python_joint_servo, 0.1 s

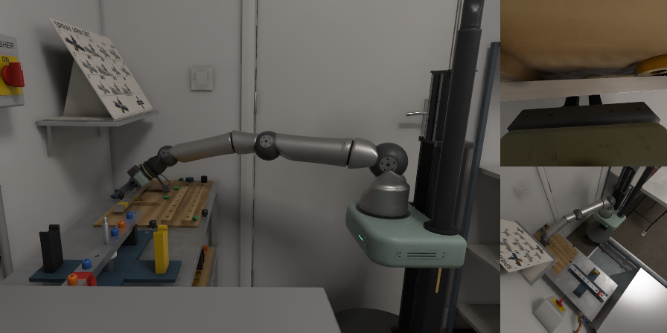R joints 19 81 29 26 2 28 -39, 933 -138 17, 79 15 -60, -19 98 0, 14. Torso joints 348. Base. Camera 478 1070 403, -1 -97 -23, -100 1 1
arm.servo_j([0.337, 1.417, 0.500, 0.446, 0.031, 0.491, -0.677])
arm.gripper.move(0.014)
torso.move(0.348)
base.move(0.000, 0.000, 0.000)

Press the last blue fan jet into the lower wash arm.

arm.servo_j([0.337, 1.417, 0.500, 0.444, 0.031, 0.493, -0.677])
arm.gripper.move(0.000)
